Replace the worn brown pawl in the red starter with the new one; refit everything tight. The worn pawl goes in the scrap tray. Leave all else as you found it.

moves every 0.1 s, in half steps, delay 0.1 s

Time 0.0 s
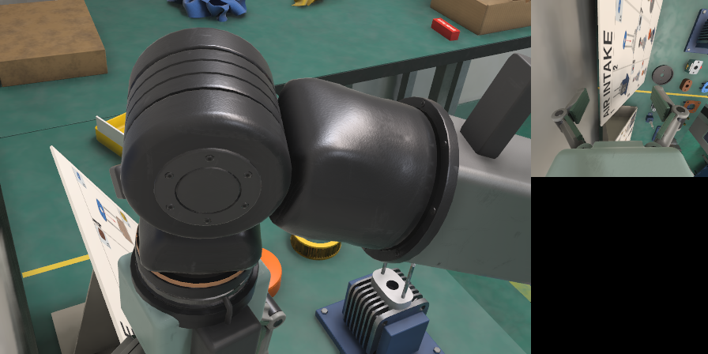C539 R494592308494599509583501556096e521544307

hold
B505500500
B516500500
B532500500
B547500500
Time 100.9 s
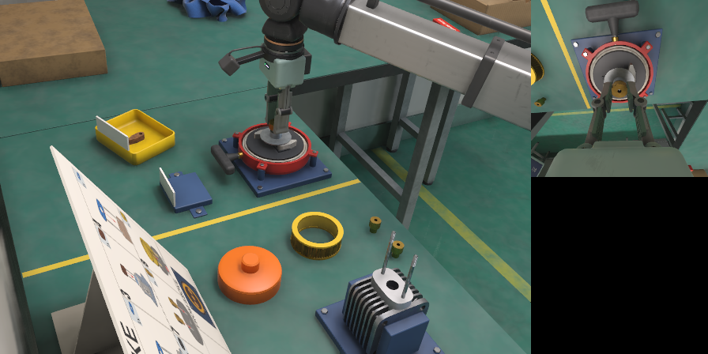C539 R515638467500600500471500596024e537584455

R500500500500606500500
R500500500500560500500
R500500500500524500500
hold
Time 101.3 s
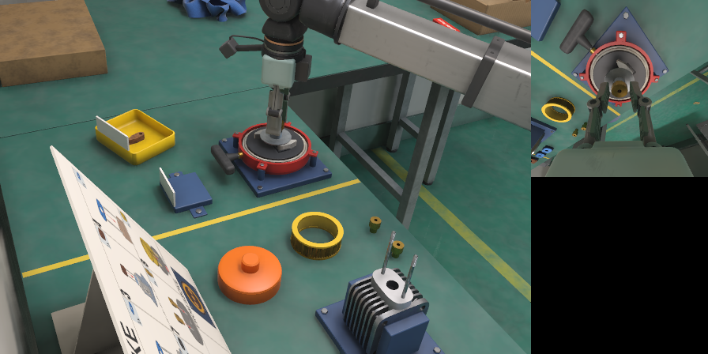C539 R515638467500600500526500597034e537584455

hold
hold
R500500500500454500500
R500500500500408500500
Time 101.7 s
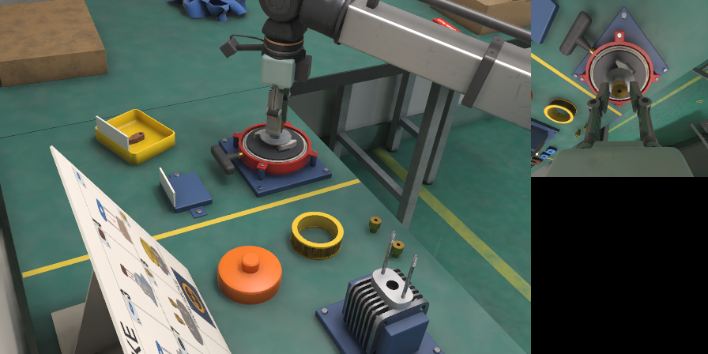C539 R515638467500600500527500596034e537584455

R500500500500368500500
R500500500500352500500
R500500500500348500500
R500500500500346500500
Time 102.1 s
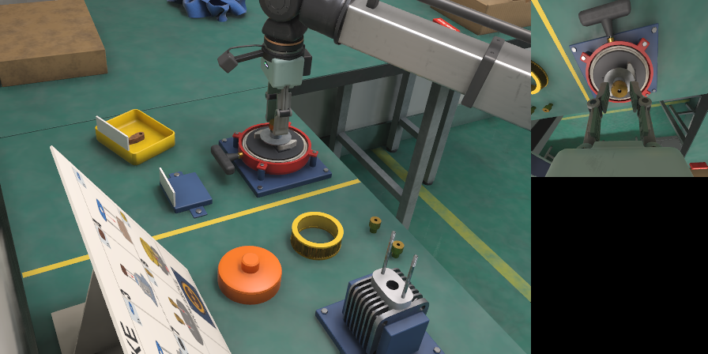C539 R515638467500600500461500592034e537584455

R500500500500346500500
R500500500500346500500
R500500500500348500500
R500500500500348500500
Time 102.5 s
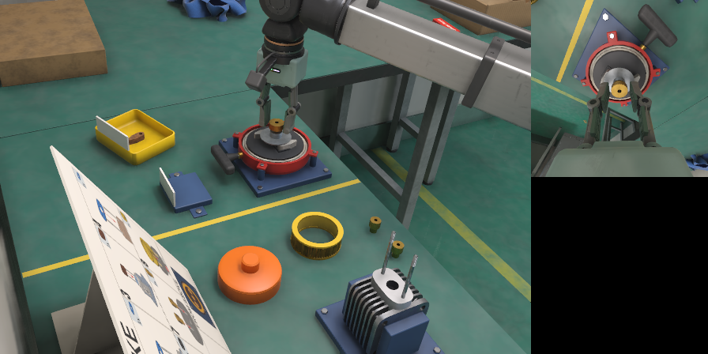C539 R515638467500600500405500533034e537584455

R500500500500348500500
R500500500500346500500
R500500500500346500500
R500500500500346500500
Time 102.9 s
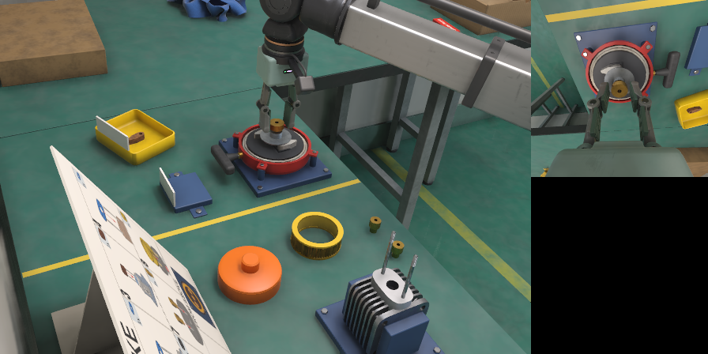C539 R515638467500600500412500452034e538584455

R500500500500346500500
R500500500500346500500
R500500500500348500500
R500500500502348499500
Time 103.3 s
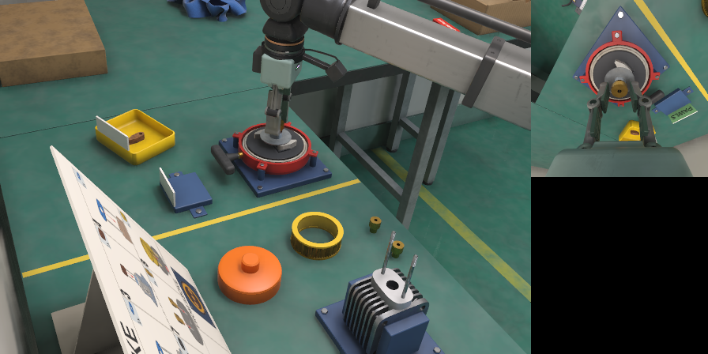C539 R515638467500600500477500403034e538584455

R500500500502348499500
R499500498502346499500
R499500498500346500500
R500500500499346498500
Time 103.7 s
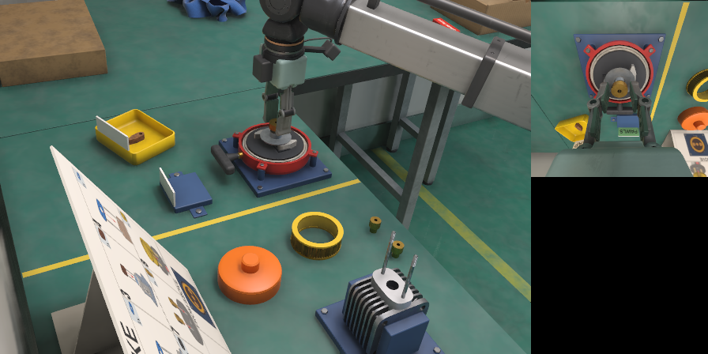C539 R515638467500600501557501418034e538584455

R500500500499346498500
R500500500500346500500
R500502500500346500500
R500500500500348500500
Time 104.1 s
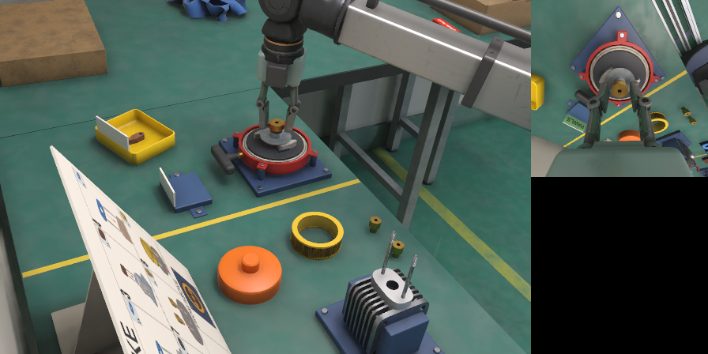C539 R515638467500600500599500488034e537584455

R500500500500348500500
R500500500500354500500
R500500500500392500500
hold
